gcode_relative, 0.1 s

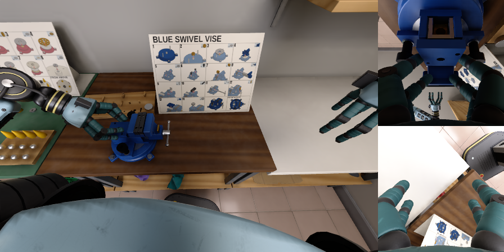R 397 -348 180, 0 0 -100, -82 58 0, 96, tips 19 -56 131, 19 56 131, -19 56 131, -19 -57 131. L 306 283 112, 15 -66 -73, 98 21 1, 51, tips 18 33 131, 19 -34 131, -19 -22 130, -19 22 130. Base. Camera 122 14 455, 55 11 -83, 19 -98 0

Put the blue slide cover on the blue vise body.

T1 G91 G1 X0.0 Y0.0 Z0.0 A0.0 B0.0 C0.0 S95.9
T2 G91 G1 X0.0 Y0.0 Z0.0 A0.0 B0.0 C0.0 S35.7
T2 M100 (thumb) 0.0 1.5 0.0
T2 M100 (index) 0.0 -2.6 1.0
T2 M100 (middle) 0.0 -2.6 0.2
T2 M100 (ring) 0.0 2.6 0.2
